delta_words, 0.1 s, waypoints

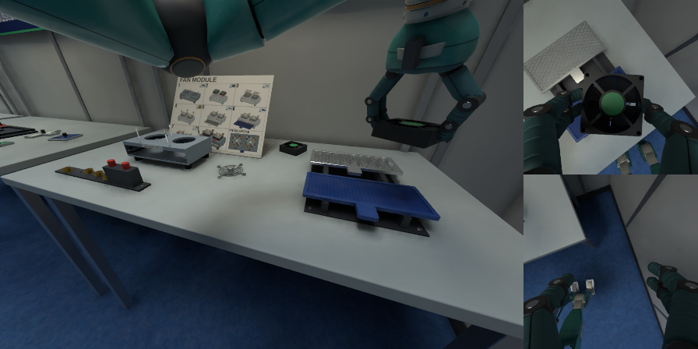R 419 51 -62, 20 96 17, 80 -6 -59, 103, tips 0 -61 146, 12 60 146, -12 60 146. L 249 66 300, 31 93 20, 53 1 -85, 74, tips 0 48 145, 12 -43 147, -12 -43 147. Base. Head 34 28. Camera 245, 0 47 88, 100 0 0

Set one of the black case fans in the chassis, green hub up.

R right 0 open 1t500500500i500501501m500501501 L right 0 close 14t500476497i500520497m500520497 B501502503
